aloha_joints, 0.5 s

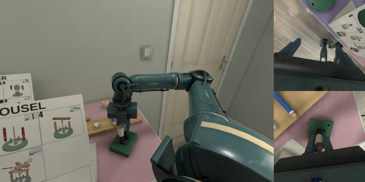R joints 121 75 -110 129 -78 93 106, 332 -296 74, 0 0 -100, -80 -61 0, 23. L joints -23 139 39 87 -46 97 -154, 429 307 278, 0 0 -100, 0 -100 0, 110. Torso joints 244. Base. Head -52 25. Camera 86 -72 403, 56 -71 -42, -78 -62 0
[-0.394, 2.421, 0.683, 1.513, -0.804, 1.698, -2.687, 1.00, 2.112, 1.312, -1.917, 2.256, -1.353, 1.625, 1.846, 0.21, 0.244, 0.000, 0.000, 0.000, -0.902, 0.434]

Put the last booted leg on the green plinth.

[-0.394, 2.421, 0.683, 1.513, -0.804, 1.698, -2.687, 1.00, 2.110, 1.312, -1.916, 2.256, -1.354, 1.625, 1.846, 0.32, 0.244, 0.000, 0.000, 0.000, -0.901, 0.434]
